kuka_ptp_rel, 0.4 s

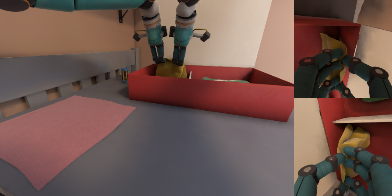R joints 120 34 -94 61 -106 59 77, 751 -43 911, 59 -1 -81, -78 24 -58, 0, tips 0 -4 142, 12 9 145, -12 6 144. L joints 103 32 -56 56 -120 65 36, 766 30 914, 56 -22 -80, 81 -9 59, 0, tips 0 6 143, 12 -7 145, -12 -6 145. Torso joints 401. Base. Head 8 22. Camera 190 13 965, 92 13 -37, 14 -99 0

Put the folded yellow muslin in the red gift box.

R: PTP_REL {A1 -1.29, A2 0.32, A3 0.80, A4 1.39, A5 2.48, A6 1.06, A7 -0.84}
L: PTP_REL {A1 -1.34, A2 0.57, A3 -0.29, A4 1.73, A5 1.78, A6 2.66, A7 -0.23}
